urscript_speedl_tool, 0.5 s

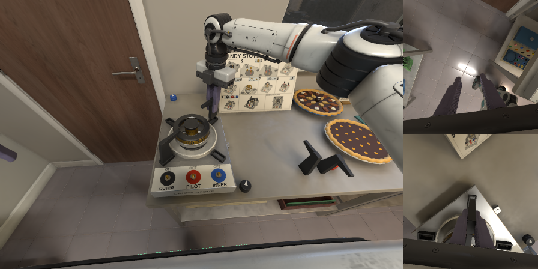R 43 345 442, 0 100 0, 75 0 -66, 15. L -467 265 150, 0 100 0, 80 0 60, 44. Base. Camera 494, 0 76 65, 100 0 0

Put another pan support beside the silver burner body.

speedl(in_tool([0.001, -0.001, 0.039, -0.01, 0.01, -0.02]), a=5) # right
rq_move(255) # right
speedl(in_tool([0.000, 0.000, 0.000, 0.00, 0.00, 0.00]), a=5) # left
rq_move(168) # left
set_base([0.000, 0.000, 0.000])
